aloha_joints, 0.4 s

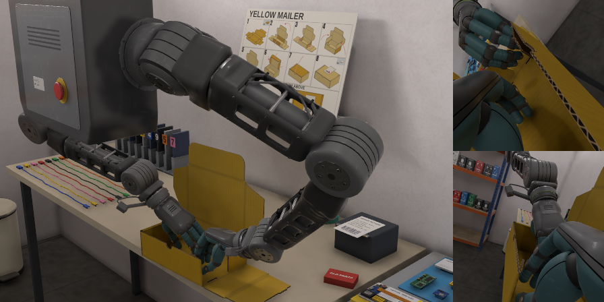R joints 46 59 -113 109 -10 22 54, 201 -88 803, -23 47 -85, 18 88 44, 14, tips 15 32 124, 21 60 125, 4 62 125, -13 62 121. L joints 6 46 -72 120 5 -35 -12, 254 41 779, 37 0 -93, -7 100 -3, 58, tips 15 -10 124, 21 -83 125, 4 -83 125, -12 -84 121. Torso joints 439. Base. Camera -525 -1048 1440, 62 73 -29, 76 -65 -1
[0.111, 0.804, -1.260, 2.087, 0.083, -0.612, -0.202, 0.60, 0.015, -0.010, 0.124, 0.021, -0.083, 0.125, 0.004, -0.083, 0.125, -0.012, -0.084, 0.121, 0.800, 1.028, -1.964, 1.904, -0.171, 0.387, 0.942, 0.14, 0.015, 0.032, 0.124, 0.021, 0.060, 0.125, 0.004, 0.062, 0.125, -0.013, 0.062, 0.121, 0.439, 0.000, 0.000, 0.000]

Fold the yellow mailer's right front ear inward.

[0.106, 0.784, -1.261, 2.063, 0.064, -0.641, -0.201, 0.68, 0.015, -0.011, 0.124, 0.024, -0.097, 0.125, 0.004, -0.083, 0.125, -0.012, -0.085, 0.121, 0.830, 0.981, -2.014, 1.918, -0.203, 0.353, 0.983, 0.16, 0.015, 0.032, 0.124, 0.021, 0.064, 0.126, 0.004, 0.062, 0.125, -0.012, 0.062, 0.121, 0.438, 0.000, 0.000, 0.000]
